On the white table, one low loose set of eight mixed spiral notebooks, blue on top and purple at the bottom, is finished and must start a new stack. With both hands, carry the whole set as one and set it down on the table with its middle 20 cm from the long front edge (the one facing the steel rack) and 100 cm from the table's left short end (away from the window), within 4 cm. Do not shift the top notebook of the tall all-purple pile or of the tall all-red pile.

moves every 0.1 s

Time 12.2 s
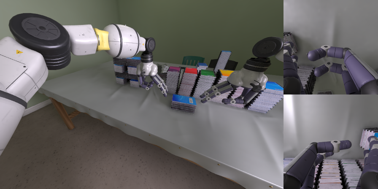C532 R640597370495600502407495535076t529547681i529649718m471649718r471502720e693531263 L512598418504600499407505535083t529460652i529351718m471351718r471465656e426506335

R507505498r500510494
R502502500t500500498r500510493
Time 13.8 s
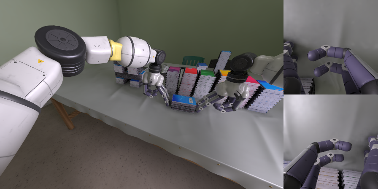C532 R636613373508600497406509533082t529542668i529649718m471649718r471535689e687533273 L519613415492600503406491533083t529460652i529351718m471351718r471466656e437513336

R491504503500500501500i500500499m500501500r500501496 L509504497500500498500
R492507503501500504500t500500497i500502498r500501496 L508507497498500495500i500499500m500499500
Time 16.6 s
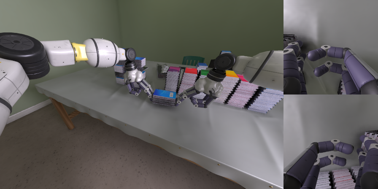C532 R592612385482598506407481533058t529541657i529625729m471626731r471536672e678534285 L491612420519598493407521532057t529460652i529377732m471379733r471466656e395517340

R444497513e471496528 L457497507
R444497514e469496528 L456497508500500499500i500488494m500488494
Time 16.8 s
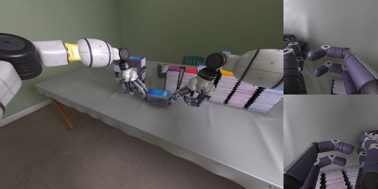C532 R581612387482598506407481532059t529541657i529626729m471627731r471536672e672533291 L480612423519598493407520532055t529460652i529379733m471381734r471466656e387517339

R445497513501500502500e468494526 L457498508i500488494m500488494
R446498513e467495525 L458498508
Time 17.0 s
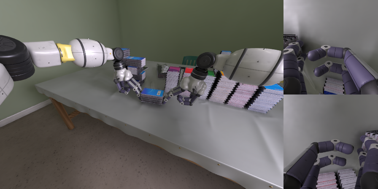C532 R571612390482598506407481532060t529541657i529627729m471628730r471536672e665532297 L470612425520598494407521531054t529460652i529381733m471382734r471466656e381518338

R463498508 L475497504i500488495m500488495
L496497500i500488495
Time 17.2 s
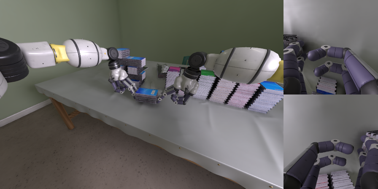C532 R563612392483598505407482532062t529541657i529628728m471628730r471536672e659531301 L462612427520598493407521531052t529460652i529383734m471383734r471466656e377519337

hold
R496497501t500500497i500512494m500512494r500500496 L507497497i500488495m500488495
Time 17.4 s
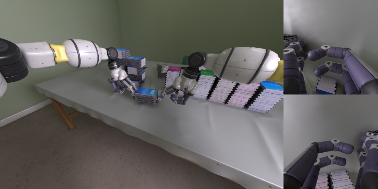C532 R563612392482598506407481532062t529541657i529629728m471629730r471536672e659531301 L462612427520598494407521531051t529460652i529383734m471384734r471466656e376518337

hold
R495498501r500500496 L505497498
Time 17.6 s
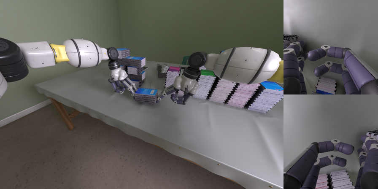C532 R563612392481598506407480532062t529541655i529629728m471629730r471536669e659531301 L462612427519598494407520531050t529460652i529384734m471384734r471466656e377518337

Rt500499497r500500496 L506497498
R500500500500500500500r500500496 L500500500500500500500
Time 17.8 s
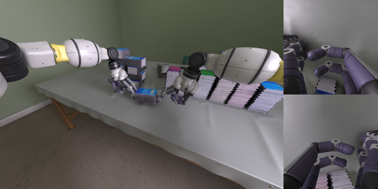C532 R563612392481598506407480532063t529541653i529629728m471629730r471536667e660531301 L462612427519598494407520531050t529460652i529384734m471384734r471466656e377518337

Rr500500496
Li500488495m500488495
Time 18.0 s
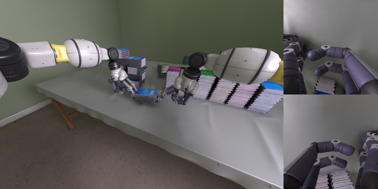C532 R563612392482598506407481531068t529540652i529634726m471633728r471536664e659532301 L461613427518598494407519531054t529460652i529380733m471380733r471466656e377518337

Ri500512493m500512493r500499496 Li500488494m500488494
R498498500m500512493 Lm500488494
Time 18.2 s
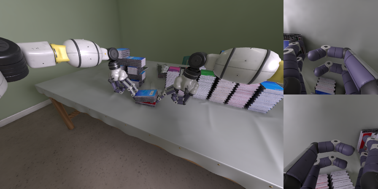C532 R563612392482598506407481532069t529540652i529635725m471635727r471536662e660532301 L461613427518598494407519531054t529460652i529380733m471375731r471466656e377518337

Ri500512493m500512493r500499496 L503498499m500488494
Ri500512493m500510493r500499496 Lm500488494
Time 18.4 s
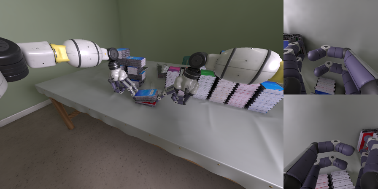C532 R563612392481598506407480531073t529540652i529638723m471640724r471535660e660532301 L461613427518598494407519531055t529460652i529379732m471373729r471466656e377518337

Ri500511493r500499496 Li500488494m500488494
R498500500i500509494 L502497500500501499500i500488494m500488494
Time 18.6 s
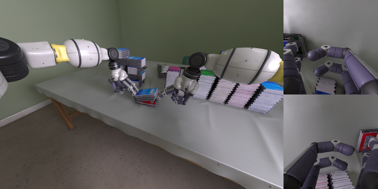C532 R563612392481598506407480531079t529540652i529644720m471644721r471535657e660532301 L461613427518598494407519531062t529460652i529372729m471369728r471466656e377518337

R499502499500501499500i500507496m500506495 L501497501500502500500i500488494m500488493
R500505499500502499500i500503499m500507495 Li500488494m500488493
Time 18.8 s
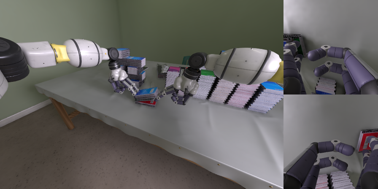C532 R563613392482598506407481532082t529540652i529647718m471646720r471535656e660532301 L461612427517598494407518532066t529460652i529368727m471367727r471466656e378518337

R500507499i500499502m500509494 L502498500i500488493m500488493
R501509499m500510493 L502499500i500488493m500488493
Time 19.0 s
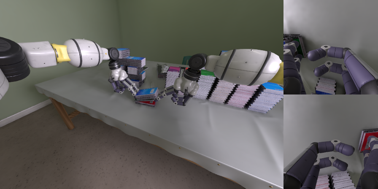C532 R563614391482598507408480533082t529540652i529648719m471648718r471534656e661533301 L461613427516598494407518533068t529460652i529366726m471365726r471466656e378518337

R501509499i500500501m500510493 L501499500i500488493
R501509499499499498500t500500501i500502499 L500499500i500488493m500488493
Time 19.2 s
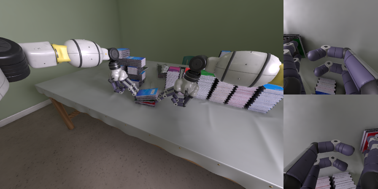C532 R564616391481598507408480534081t529540652i529647720m471651716r471534656e661534300 L461613428516598494407518533072t529460652i529362724m471362724r471466656e378518337

R501507499499499497500i500504497m500506496 L498499501500500500500i500488493m500488493
R503504499499499495500i500504496m500502498 L494500502501500501500i500489493m500489493
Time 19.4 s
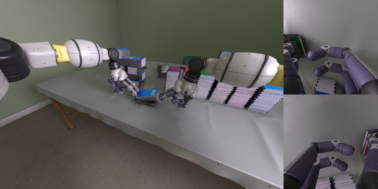C532 R564618391483598506408482534082t529540652i529648719m471656714r471534656e661534301 L460613428516599494407517533079t529460652i529355720m471356721r471466656e378518337

R506501498498499494500 L491500503501500503500i500490493m500489492
R507496497498500493500i500503497m500502498 L488500504501500504500i500491494m500491493
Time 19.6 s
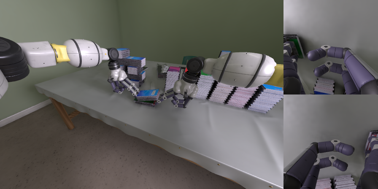C532 R566619391487599504407486533085t529540652i529651716m471653715r471534656e659533302 L458613429514599495407515533085t529460652i529349716m471350716r471466656e378518337

R508492497498500492500i500501499e487485504 L488500504502500505500i500496498m500499499
R507489497497499492500i500498502m500503498e485483504 L488499504502500506500i500503503m500504503
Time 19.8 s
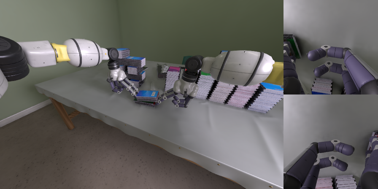C532 R568617390492600503406492534086t529540652i529652715m471654714r471534656e657530303 L455613430511599496406511533090t529460652i529344713m471346713r471466656e378517337

R505491498498500495500i500496504 L493498502502500505500i500508506m500505504
R502497500i500496504m500501499 Li500506504m500504504
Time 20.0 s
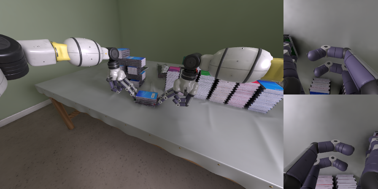C532 R569615389496600501406496534085t529540652i529650717m471656713r471534656e654528303 L453613430507600498406508533086t529460652i529348716m471350717r471466656e379516337

R501500500500500499500i500498501 L500500500m500502502
R500500500 Li500503501m500502502
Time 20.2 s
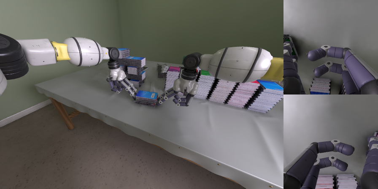C532 R569615389497600501406497534082t529540652i529648719m471656713r471534656e654528304 L453612430507600498406507533084t529460652i529350717m471351718r471466656e379515337

Ri500501499 Li500503501
Li500503502
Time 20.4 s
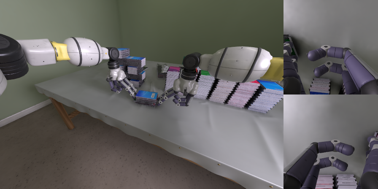C532 R569615389497600501406497534082t529540652i529648718m471656713r471534656e654527304 L453613430507600498406507533083t529460652i529351717m471350718r471466656e379516337

R501499500500500499500 L499500501m500501500
R504495499499500497500 L495500502501500504500i500503503m500498498
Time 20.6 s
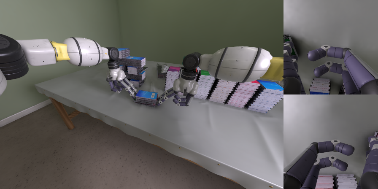C532 R570615389498600501406497534083t529540652i529649718m471656713r471534656e654527304 L453612430507600498406507533083t529460652i529351718m471351718r471466656e379516337

R506491498498500495500 L491499503502500507500m500496497
R507490497498500495500 L490496504503500509500m500499499
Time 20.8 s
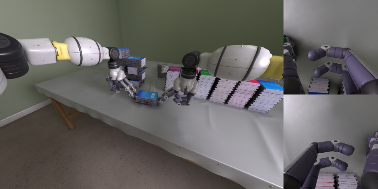C532 R571613389501600500406501534083t529540652i529649718m471656713r471534656e652526304 L451612431503600499406503533083t529460652i529352718m471347715r471466656e380515337

R506492497498500496500 L491496504503500509500i500499499m500505503e508495499
Lm500506504e504499500
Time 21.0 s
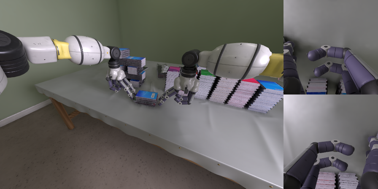C532 R573611388504600498406504534083t529540652i529649718m471656713r471534656e651524304 L448611432497600501406497533081t529460652i529353719m471348716r471466656e382514336

L499500500m500504503
R500500500500500499500 Lm500501501
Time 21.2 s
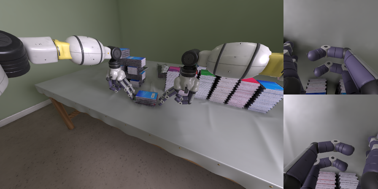C532 R573611388504600498406505533083t529540652i529649718m471656713r471534656e651524304 L448611432496600501406496533083t529460652i529351718m471352718r471466656e382514336

Lm500499500
Lm500499499
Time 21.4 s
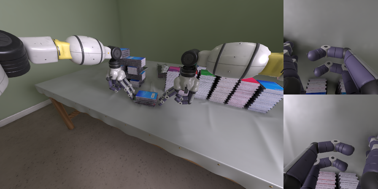C532 R573611388505600498406505533083t529540652i529649718m471656713r471534656e651524304 L448611432495600501406495533083t529460652i529351718m471351718r471466656e383513337

hold
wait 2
L501500500
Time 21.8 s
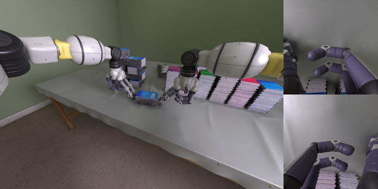C532 R573611388505600498406505534083t529540652i529649718m471656713r471534656e651524304 L448611432495600501406495533083t529460652i529351718m471351717r471466656e383513337

hold
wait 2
Rm500494504
